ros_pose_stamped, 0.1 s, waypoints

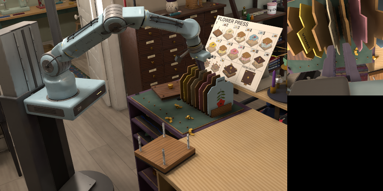R 708 227 215, 16 20 -97, 81 -58 1, 13. Base. Camera 1143 -1207 788, -42 80 -42, 90 42 -10
pose: {position: {x: 0.7076, y: 0.2269, z: 0.2150}, orientation: {x: -0.882, y: -0.453, z: -0.116, w: 0.054}}
gripper: {position: 0.0132}
base: {forward: 0.0000, left: 0.0000, turn_left: 0.000}

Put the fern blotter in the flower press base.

pose: {position: {x: 0.7068, y: 0.2295, z: 0.2157}, orientation: {x: -0.878, y: -0.459, z: -0.118, w: 0.058}}
base: {forward: -0.0003, left: -0.0003, turn_left: 0.000}
